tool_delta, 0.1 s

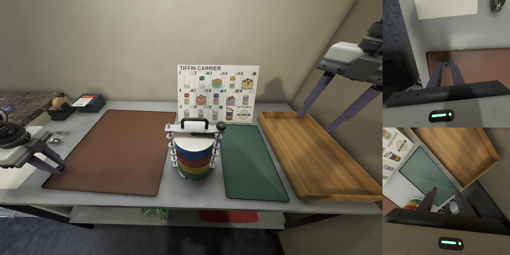R 339 228 260, 0 100 0, 60 0 -80, 60. L -515 461 240, 0 100 0, -3 0 100, 26. Base. Head 0 45. Camera 502, 0 71 71, 100 0 0

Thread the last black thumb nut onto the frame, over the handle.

R500500500 L463501472500500468495 B500500500
